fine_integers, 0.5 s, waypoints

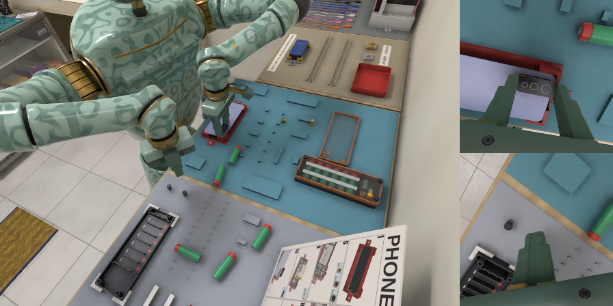R 420 -199 72, 0 1 -100, 41 91 1, 0. L 380 5 42, 0 -1 -100, 29 -96 1, 41. Base. Camera 814 -370 610, -47 43 -77, 74 66 -9
41993,-19878,7213,-6581,-30677,-94,0,37971,534,4214,30995,4513,33,4139,0,0,0

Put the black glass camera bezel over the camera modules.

42030,-19888,7213,-6581,-30674,-92,0,37675,739,3180,31050,4382,209,3931,-5,4,-3
